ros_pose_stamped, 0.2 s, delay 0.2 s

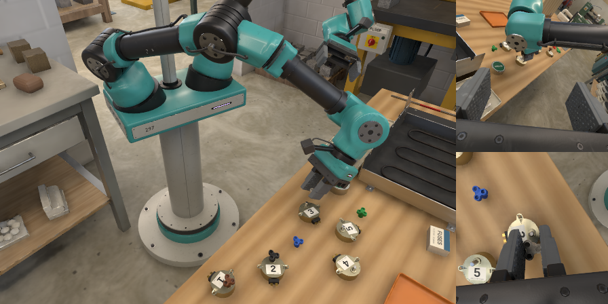R 714 47 870, -8 -56 -83, -99 11 2, 21. L 510 293 1043, 73 -66 -20, -56 -73 39, 94. Camera 1074 -411 1444, -66 40 -64, 52 85 0
right_pose: {position: {x: 0.7141, y: 0.0469, z: 0.8704}, orientation: {x: 0.642, y: -0.709, z: 0.189, w: 0.224}}
right_gripper: {position: 0.0210}
left_pose: {position: {x: 0.5099, y: 0.2930, z: 1.0427}, orientation: {x: 0.763, y: -0.126, z: 0.534, w: 0.342}}
left_gripper: {position: 0.0940}

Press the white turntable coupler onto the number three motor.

right_pose: {position: {x: 0.7138, y: 0.0386, z: 0.8698}, orientation: {x: 0.642, y: -0.708, z: 0.190, w: 0.225}}
right_gripper: {position: 0.0000}
left_pose: {position: {x: 0.5099, y: 0.2928, z: 1.0427}, orientation: {x: 0.763, y: -0.127, z: 0.534, w: 0.342}}
